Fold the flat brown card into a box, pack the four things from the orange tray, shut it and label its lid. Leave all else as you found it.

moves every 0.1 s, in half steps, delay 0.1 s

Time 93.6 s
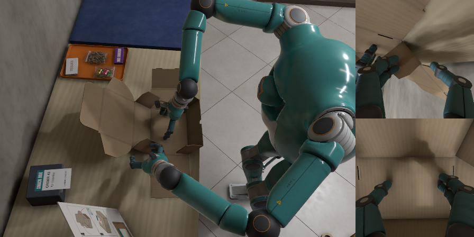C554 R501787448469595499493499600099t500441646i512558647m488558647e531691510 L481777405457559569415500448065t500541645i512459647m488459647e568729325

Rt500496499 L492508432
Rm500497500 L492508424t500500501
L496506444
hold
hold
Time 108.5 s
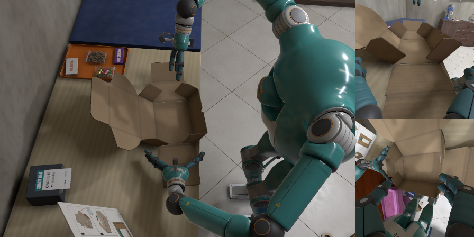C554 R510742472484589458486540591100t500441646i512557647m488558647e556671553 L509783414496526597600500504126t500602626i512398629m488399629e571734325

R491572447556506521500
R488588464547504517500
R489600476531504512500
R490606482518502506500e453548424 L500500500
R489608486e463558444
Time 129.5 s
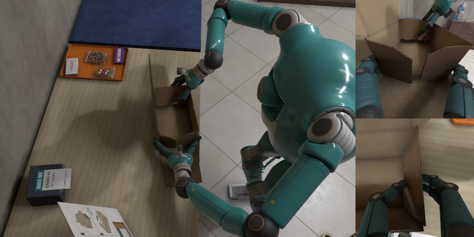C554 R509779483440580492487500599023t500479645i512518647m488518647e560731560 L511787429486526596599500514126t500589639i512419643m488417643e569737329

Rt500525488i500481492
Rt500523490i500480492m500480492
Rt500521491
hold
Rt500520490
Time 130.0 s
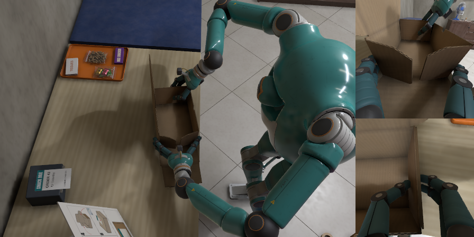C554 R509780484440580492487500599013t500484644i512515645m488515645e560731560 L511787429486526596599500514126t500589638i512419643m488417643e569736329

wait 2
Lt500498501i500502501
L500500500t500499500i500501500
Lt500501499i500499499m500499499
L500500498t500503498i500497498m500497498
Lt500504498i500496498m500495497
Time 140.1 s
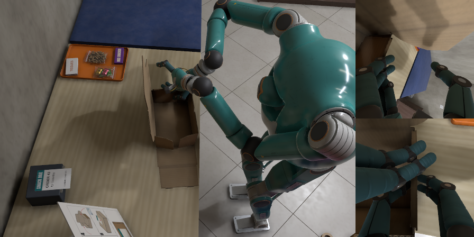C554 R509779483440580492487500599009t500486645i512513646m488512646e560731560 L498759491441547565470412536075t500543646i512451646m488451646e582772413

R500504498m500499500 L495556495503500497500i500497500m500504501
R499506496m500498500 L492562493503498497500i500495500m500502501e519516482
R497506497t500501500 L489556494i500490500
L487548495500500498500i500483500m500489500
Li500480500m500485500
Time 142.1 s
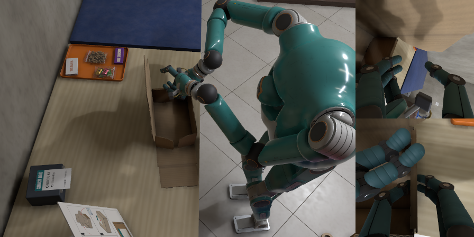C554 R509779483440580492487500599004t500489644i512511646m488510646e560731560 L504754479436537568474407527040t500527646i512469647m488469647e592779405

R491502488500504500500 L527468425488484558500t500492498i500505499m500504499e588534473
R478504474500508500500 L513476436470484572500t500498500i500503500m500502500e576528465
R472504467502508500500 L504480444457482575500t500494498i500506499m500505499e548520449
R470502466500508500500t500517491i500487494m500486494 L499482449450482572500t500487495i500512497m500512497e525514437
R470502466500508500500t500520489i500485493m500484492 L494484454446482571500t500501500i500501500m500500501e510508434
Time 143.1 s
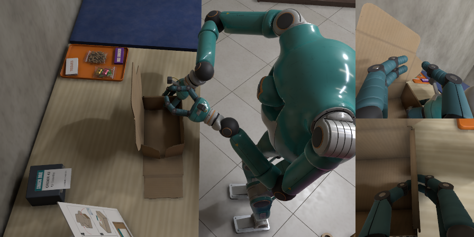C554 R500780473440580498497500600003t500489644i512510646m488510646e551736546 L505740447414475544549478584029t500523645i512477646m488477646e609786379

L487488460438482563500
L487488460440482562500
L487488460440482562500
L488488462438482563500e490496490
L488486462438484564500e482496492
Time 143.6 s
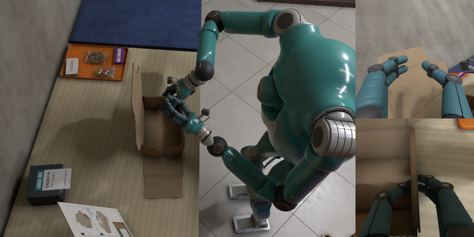C554 R500780473440580498497500600003t500489644i512510646m488510646e551736546 L501736436428455552525553581029t500524645i512477646m488477646e606785371

L490488463441486560500e475492487
L493494475461492539500e481494488
Le491498496
L500500500
L500498502502500500500
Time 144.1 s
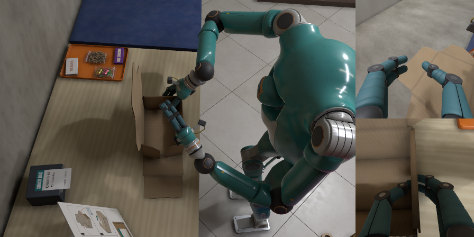C554 R500780473440580498497500600003t500490644i512510646m488510646e551737546 L499733430440451564495582558029t500524645i512477646m488477646e602784369

hold
L500500498498498502500
L495496485476494523500
L489490470453492549500
L485486460440492562500
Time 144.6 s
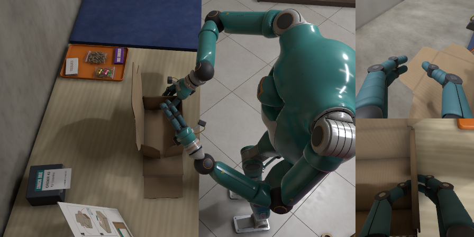C554 R500780473440580498497500600003t500489644i512510646m488510646e551737546 L499732428444452568483586548029t500524645i512477646m488477646e599782366

L483486459439492566500
L479488460439494566500
L477490462438496564500
L475490460436498565500
L471490459436502565500
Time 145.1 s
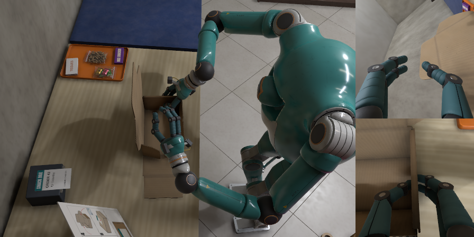C554 R500780473440580498497500600003t500490644i512510646m488510646e551737546 L494729418466470589430571497029t500524645i512477646m488477646e582770352

L466494458438508563500
L462496457438512563500
L454496457439516560500e422408480
L443496463446518555500
L428498497473510526500
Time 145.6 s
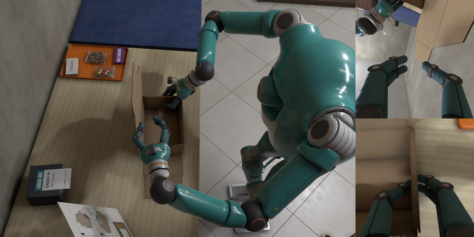C554 R500780473440580498497500600003t500490644i512510646m488510646e551736546 L484728406482510598403512481029t500524645i512477646m488477646e562747345

L421500533501498496500
L445502540510494488500
L479502525
hold
L500500502
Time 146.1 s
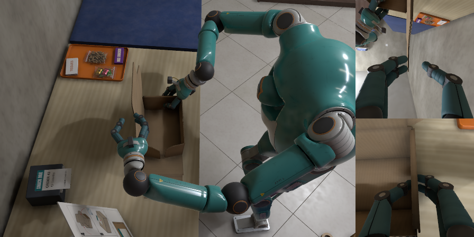C554 R500780473440580498497500600003t500490644i512510646m488510646e551736546 L471729411483513598402509482029t500524645i512477646m488477646e554741352

hold
hold
L504502520500496500500t500498500i500503500m500502500
L508502539500494500500i500502500
L509500549500494500500t500489497i500508498m500508498
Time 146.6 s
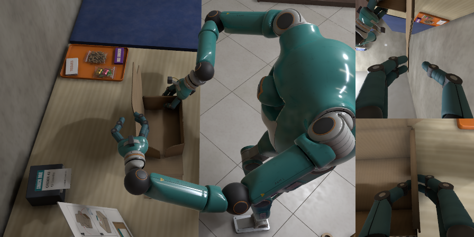C554 R500780473440580498497500600003t500490644i512510646m488510646e551736546 L472729414481513597403509479027t500523645i512478646m488478646e555743352

L507498543502494498500t500498500i500502500m500501500
L506500527t500490497i500508498m500508498
Lt500503502i500499501m500499501
Li500498501
hold
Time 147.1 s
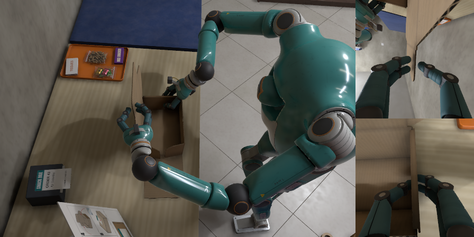C554 R500780473440580498497500600003t500490644i512510646m488510646e551736546 L473728422478513597403510477016t500516644i512484646m488483645e556746353

Lt500497501i500503501m500502501
Lt500495500m500504500
Lt500494500i500505500
Lt500494500i500506500m500505500
Lt500495500i500506500m500504500
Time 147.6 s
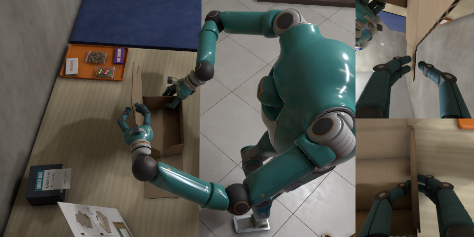C554 R500780473440580498497500600003t500490644i512510646m488510646e551736546 L473729422478513597403510477011t500514646i512486647m488485646e556746353

Lt500494500i500506500m500504501
Lt500494499i500506499m500505500
Lt500496500i500502499m500505500
Lt500500499m500506499
Lt500494497i500506498m500504498
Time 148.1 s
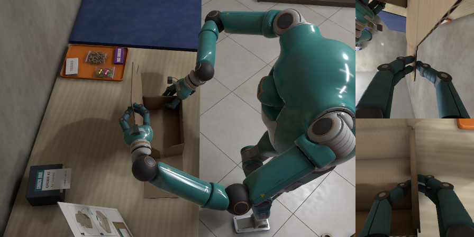C554 R500780473440580498497500600003t500490644i512510646m488510646e551736546 L473728422478513597403510477001t500509646i512491647m488491647e556746353

Lt500484491i500514494m500511494
Lt500475486i500520491m500517491
L500500500498500502500t500474484i500520489m500519490
L504500499497500513500t500475485i500520490m500518491
L512500499493500526500
L520502500489498545500e523528495
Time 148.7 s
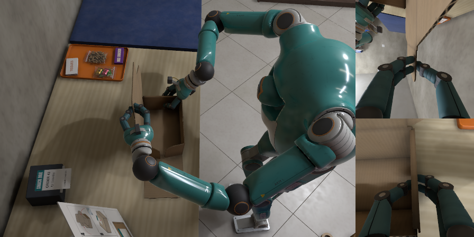C554 R500780473440580498497500600003t500490644i512510646m488510646e551736546 L475728422477513596403500477000t500507645i512492647m488492646e557747353

L529504500486498558500e529536494
L529508500486500558500
L522512499487500552500i500522489m500516492
L520514500488500548500
L520518500488500548500i500523488m500514493
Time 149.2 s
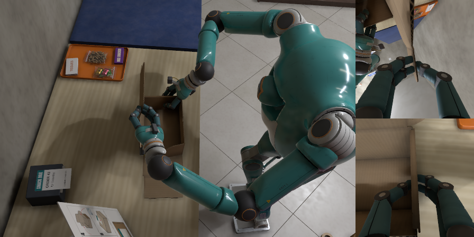C554 R500780473440580498497500600003t500490644i512510646m488510646e551736546 L481729422471511595415451479000t500507645i512491647m488495645e564755351

L518522500488500548500
R500502500500500500500 L516526501486498548500
L516530501486498550500
L514530499486500548500
L512532499486500548500
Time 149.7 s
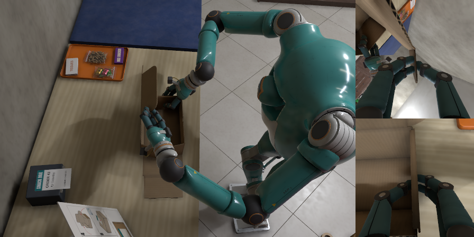C554 R500780473440580498497500600003t500490644i512510646m488510646e551736546 L487732422466506594446417486000t500508645i512493647m488494645e571762352

L510532500486498548500i500520489e526530515
L508534500487498546500e527530519
L508534500486500548500t500474484i500517491e524526517
L506538501484500561500
L504544501483498571500
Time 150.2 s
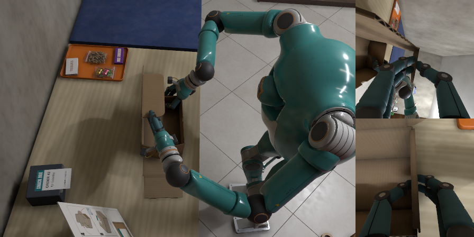C554 R500780473440580498497500600003t500490644i512510646m488510646e551736546 L490738422464500593493400497000t500508645i512496646m488492646e578769356

L500546500481498574500
L496544499482498567500i500514492m500518492
L492538500485498554500
L490532500490500537500
L488518501498500500500i500512494m500520490
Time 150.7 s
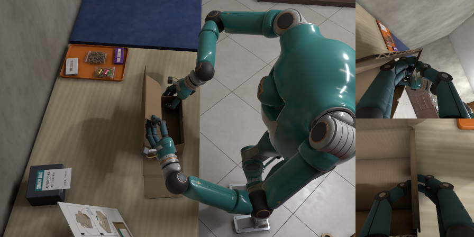C554 R500780473440580498497500600003t500490644i512510646m488510646e551736546 L489744422466491593548413510000t500509646i512497645m488491647e580773362

L485506499505500464500
L484498499509500447500e488488490
L482494500512500442500
L475492499513500438500
L467490499514500432500
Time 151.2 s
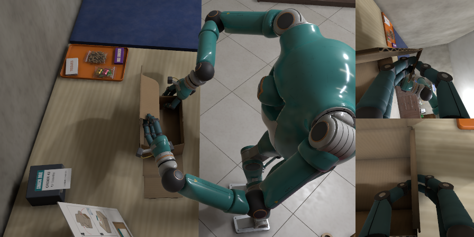C554 R500780473440580498497500600003t500490644i512510646m488510646e551736546 L485741422464497593510401501000t500509646i512497645m488491647e575769359

L463486500515500427500
L463486500517500427500
L459490499515500429500
L455494499516500431500e456460503
L453494498516498431500e455458510
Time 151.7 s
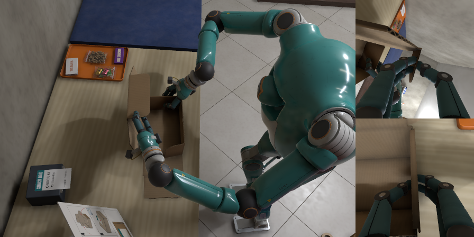C554 R500780473440580498497500600003t500490644i512510646m488510646e551736546 L474736422466506594450414488000t500509645i512497646m488492646e564758356

L459494499515498435500
L492490500508500461500t500472483
L529488502502500489500
L554490503497498513500
L560496503493498524500
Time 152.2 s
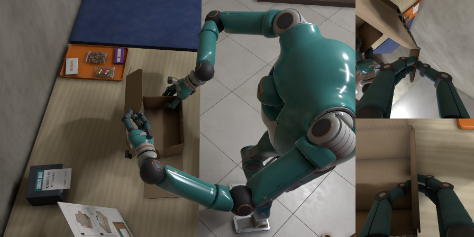C554 R500780473440580498497500600003t500490644i512510646m488510646e551736546 L476733422468509594431429483000t500508645i512496646m488492646e563756354

L539500502496500517500
L515502501
L502502502500500502500
hold
hold
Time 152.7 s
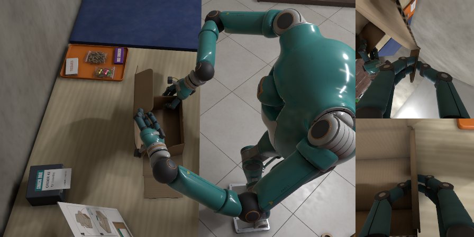C554 R500780473440580498497500600004t500489644i512510646m488510646e551736546 L481733422467508594438423485000t500508645i512496646m488492646e567759353

Rt500517491i500487494m500485493 L500502500t500479488i500510495m500514493
Rt500506497i500495498m500495498 L500502498t500493497i500504499m500505498
R502500500t500499500i500501500m500501500 Lt500501500i500499500m500499500
Rt500498500i500502500m500502500 L502500491t500502500i500498500m500498500
R502498500t500497500i500503500m500503500 L512498463t500502500i500497500m500497500
R502494500t500497500i500504500m500504500 L527496427t500503499i500496500m500496500
R500474498497498497500t500487500i500513500m500513500 L545498404t500512499i500487500m500489500
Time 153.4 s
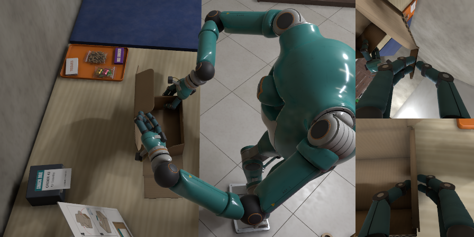C554 R501779473440580498497500600011t500485644i512514647m488513646e551736546 L484732414466508594438423484004t500512646i512492646m488488646e571759348

R500452498494496493500t500486501i500514500m500514500 L553506396494504501500t500518499i500480500m500483500e550504446
R506424501496496491500 L548528402471518508500t500514500m500487500
R516410501500498490500 L539550414448532515500m500492500
R515428486505502493500m500503500 L525568427432540519500
R511462465507504494500 L519584439429544519500
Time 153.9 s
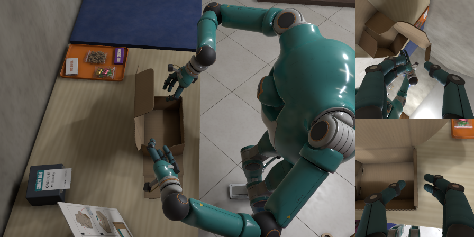C554 R503761471445584496495502600039t500472645i512527647m488527646e546726546 L496743389482537591447419522039t500528645i512473646m488473647e575750333

R505486438505504495500 L514590444427544520500
R501504420503502493500e456482419 L514592450427542522500
R485540421503500487500e465488422 L514594458427542522500
R466570438506500482500 L510600471429542521500
R452596465511500477500 L506610489442534517500
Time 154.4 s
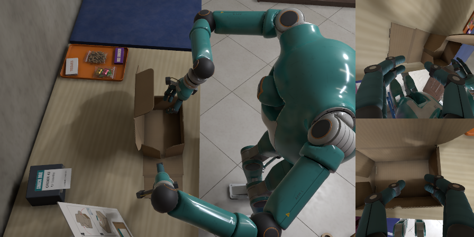C554 R501767453455589501497497600039t500471645i512528647m488528646e537725525 L500770376500586551484449585039t500529645i512472646m488472647e571739329

R449600491515500476500 L502610502460522513500e501526516
R467584501509500486500 L501586506479512507500e505530515
R490564502503500495500 L501554504
R500546502 L500534502
R500528500 L500526502
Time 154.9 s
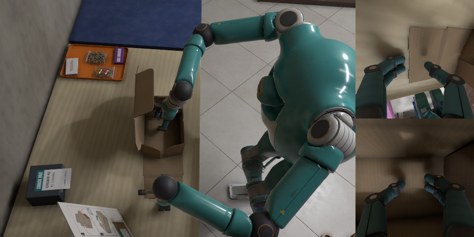C554 R494786452465593507496491600037t500473645i512528647m488528646e537731518 L501788375499594534497466594038t500529645i512474645m488474646e571744331

R499526504t500497501 L500526502i500498501
R499526506 Li500496502m500496502
Rt500494503 Li500494503m500494503
Rt500493503m500499501 Li500493504m500493504
Rt500492503 Li500492504m500492504
R500522508499500496500t500491503 L500516508i500491504m500491504
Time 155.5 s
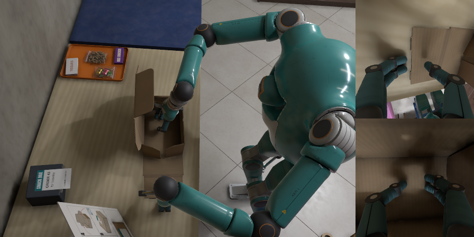C554 R494786451464593505496493600036t500475644i512528647m488528646e537732518 L501789375499595533497467594035t500529645i512477645m488477645e571744332

R500520508497500497500t500490504 L500512508i500490504m500490504
R499520506 Li500489504m500489504
R499520504500502498500t500490503 Lm500489503
Li500490503
Rt500490502m500502501 Li500490503m500490503
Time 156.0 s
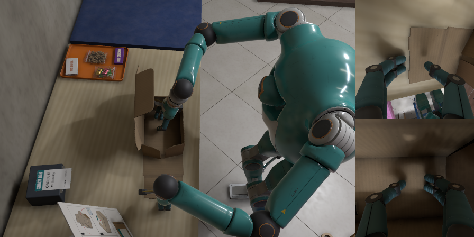C554 R494786452465594502496496600037t500473646i512528647m488526646e538732520 L501788375499594533497467594038t500529645i512473647m488474646e571744332

Rt500490502m500503502 L500516502i500490503m500489503
R498524502 L499506496512500499500
R498528502t500489502m500504502 L498500492518500500500i500490502
R498530500 L498506498516500501500
Rm500505502 L496514511512500499500m500491501
R498530502 L497516523510500500500m500493500
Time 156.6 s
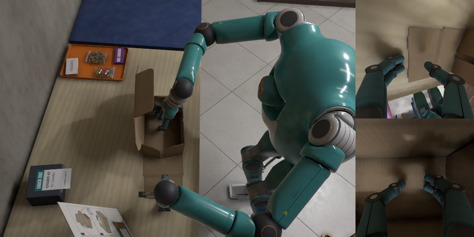C554 R494786452465594503496496600037t500473645i512528647m488526646e538732520 L501787375498591541498459591042t500529645i512469648m488470648e573745331

Rt500488502m500505502 L497518531510500498500i500496500
Rt500487502 L497518531512500497500m500497500
Rm500506502 L497516525514500499500i500498500m500498501
Rt500487502 L499516513524500499500i500499501m500498501
Rt500486502m500506503 L499516506535500499500i500501501m500500501
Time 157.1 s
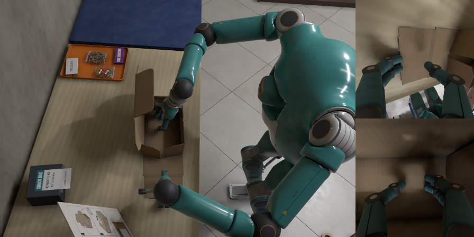C554 R494786452465594503496495600037t500473645i512528647m488526646e538732520 L500787380497588547498453588046t500529645i512466647m488466647e573746332

Rm500507503 L499518504537500500500i500503501m500502501
L499518506535500501500i500503501m500502501
Rt500486503 L500516508531502500500i500503501m500502502
Rm500508503 L500514510524502499500i500503501m500502502
L500510510518500498500
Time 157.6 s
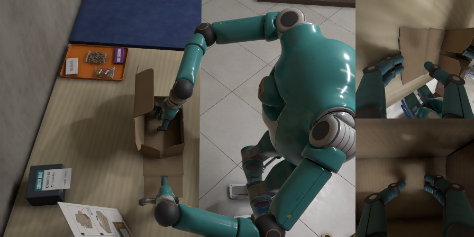C554 R494786452465594503497495600038t500472645i512528647m488527646e538732520 L500786377496575566498433575042t500529645i512470647m488470647e576749331

Rm500508503 L498502511514500497500i500503500
L500496510514502497500i500503500m500502501
Rm500509503 L500490510512502499500i500504500
L500488508514500499500i500506499
Rt500486502 L499488504518500500500i500508499m500506499
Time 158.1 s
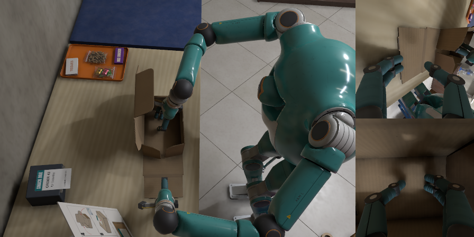C554 R494786452465594503497495600038t500472645i512528647m488527646e537732520 L501784377497570572498428570044t500529645i512467648m488467648e577749331

Rm500510503 L499490504520500500500i500509498m500507498e502514510
L499490506518500498500i500509498m500508498
L498494509512500499500i500509498m500508498
L498498511i500508499
Rm500510503 Li500508499m500506499
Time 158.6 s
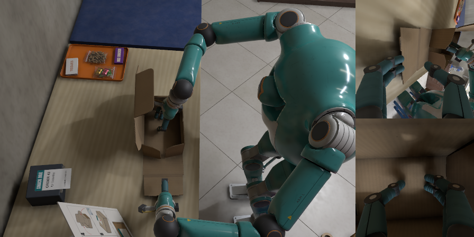C554 R494786452465594503497495600039t500471645i512528647m488527646e537732520 L501781376496562579498421562040t500529645i512471646m488471647e577751332

Rm500511503
Rt500488502
L499500513
L499490516498502498500
L498478521491502498500i500505500
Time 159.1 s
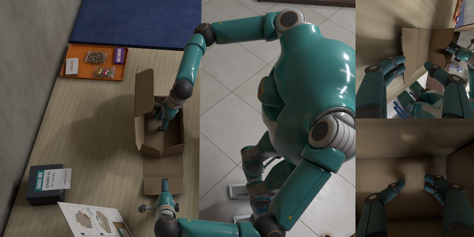C554 R494786452465594503497495600039t500471645i512528647m488527646e537732520 L501781376496562578498422562038t500529645i512473646m488473646e577750331

Rt500488502 L498470529485500497500
Rm500511503 L498466537481500498500i500504500
Rt500489502 L498464547483500498500i500503500m500502500
L497468554485500497500
Rm500512504 L498476558489500496500i500502500m500500501
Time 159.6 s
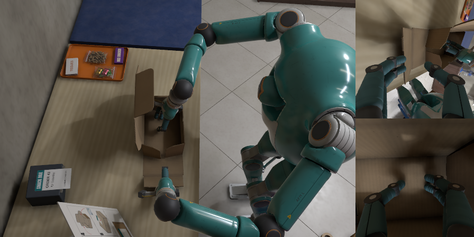C554 R494786452465594503497495600039t500471645i512528647m488527646e537732520 L500771383496575567498433575037t500529645i512475646m488475646e573745331

L498484558i500500501
L498494539i500498501m500497501
Rt500490502 L499506513502500498500i500496501m500495502
Rt500491502 L500518471i500495501m500494502
L501532438i500494501m500493502
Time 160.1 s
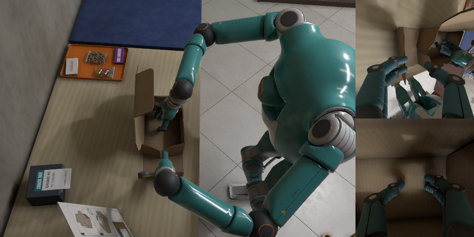C554 R494786452465594504497495600040t500470645i512528647m488527647e537732519 L500768390497578563498437578034t500529645i512477646m488477646e571744332

Rm500513503 L501556428i500494501m500493502e530516485
Rt500492502 L499572437504500499500m500497500
L497568478516500501500i500499500m500500499
L496548517527500500500m500501499
R499530506t500492502 L497526523518500500500
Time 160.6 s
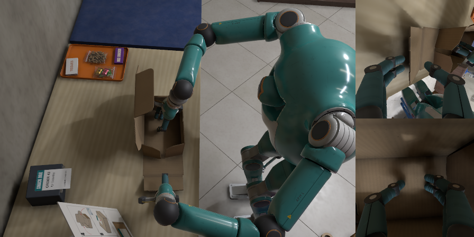C554 R494786451465594504497495600040t500471645i512528647m488528647e537732519 L501783378497572569498431572040t500529645i512471647m488471647e576750332

L496510509
hold
Rt500492502
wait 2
L496504501
Rt500493501 L494504501
L494504501502500500500
